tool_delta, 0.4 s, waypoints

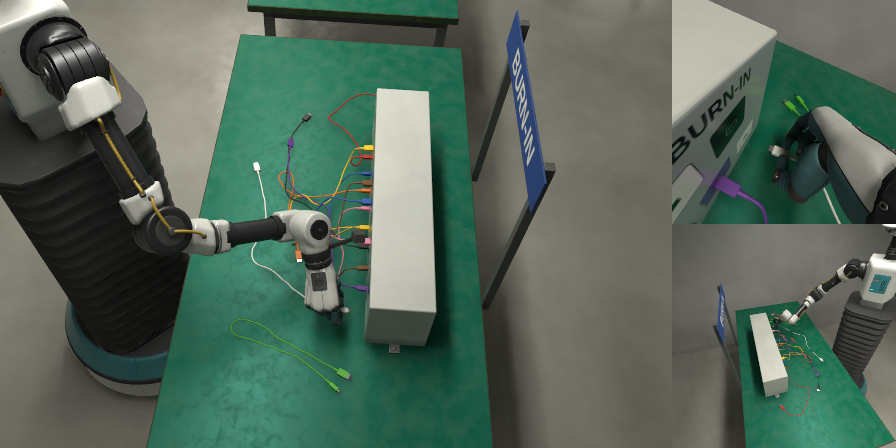R 51 1305 668, 32 95 -2, -7 0 -100, 2, tips 18 34 106, 18 57 109, 7 45 62, -10 43 55, -22 42 50. Base. Camera 1344, 3 82 57, 100 -3 0

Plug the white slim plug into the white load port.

R529499510499513502498t499505496i502490494m500500500r500500500l500500500 B500500500
